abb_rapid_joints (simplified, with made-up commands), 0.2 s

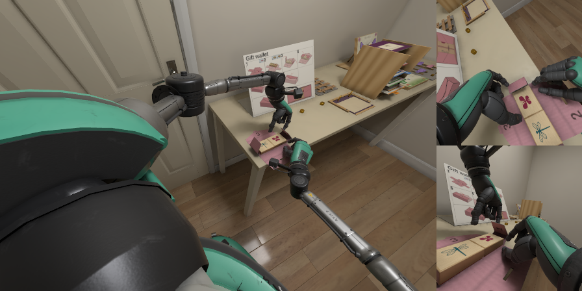R joints 49 8 -82 69 -52 -40 134, 581 157 23, 55 57 -61, 77 -7 63, 6, tips 15 32 124, 16 62 125, 6 44 75, -9 40 66, -22 39 60. L joints 81 37 -84 56 93 -63 1, 613 231 52, -38 -8 -92, -89 32 33, 50, tips 15 -2 125, 15 -91 125, 7 -43 75, -10 -40 66, -21 -39 60. Torso joints 264. Base. Head 45 45. Camera 101 57 515, 43 50 -75, 70 -71 -7
T_ROB_R: MoveAbsJ [49.1,7.6,-81.7,69.3,-52.5,-39.7,134.1], v10, fine, tool0;
T_ROB_R: g_MoveTo 6.2;
T_ROB_R: Set_thumb [15.0,31.6,124.2];
T_ROB_R: Set_index [15.6,61.7,125.5];
T_ROB_R: Set_middle [6.3,43.8,74.5];
T_ROB_R: Set_ring [-9.5,40.0,66.4];
T_ROB_R: Set_little [-21.5,38.7,60.1];
T_ROB_L: MoveAbsJ [80.7,36.9,-83.8,55.9,92.6,-63.3,1.4], v10, fine, tool0;
T_ROB_L: g_MoveTo 49.6;
T_ROB_L: Set_thumb [15.1,-2.4,124.5];
T_ROB_L: Set_index [15.0,-90.9,125.2];
T_ROB_L: Set_middle [6.6,-43.2,74.6];
T_ROB_L: Set_ring [-9.6,-40.2,66.4];
T_ROB_L: Set_little [-21.3,-38.8,59.8];
Set_torso [264.0];
Set_base [0.0,0.0,0.0];
Set_head [44.7,44.8];

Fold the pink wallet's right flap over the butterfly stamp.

T_ROB_R: MoveAbsJ [49.0,7.3,-81.9,68.7,-52.7,-39.5,134.4], v20, fine, tool0;
T_ROB_R: g_MoveTo 15.8;
T_ROB_R: Set_thumb [11.1,22.6,125.9];
T_ROB_R: Set_index [15.5,62.2,125.6];
T_ROB_R: Set_middle [6.3,43.9,74.6];
T_ROB_R: Set_ring [-9.5,40.1,66.5];
T_ROB_R: Set_little [-21.4,38.6,60.1];
T_ROB_L: MoveAbsJ [80.7,39.6,-83.7,60.2,92.1,-63.5,3.2], v100, fine, tool0;
T_ROB_L: g_MoveTo 49.2;
T_ROB_L: Set_thumb [15.0,-2.7,124.5];
T_ROB_L: Set_index [15.0,-90.6,125.2];
T_ROB_L: Set_middle [6.6,-43.2,74.7];
T_ROB_L: Set_ring [-9.7,-39.5,66.3];
T_ROB_L: Set_little [-20.7,-38.9,60.1];
Set_base [0.1,0.0,0.0];
Set_head [44.6,44.8];
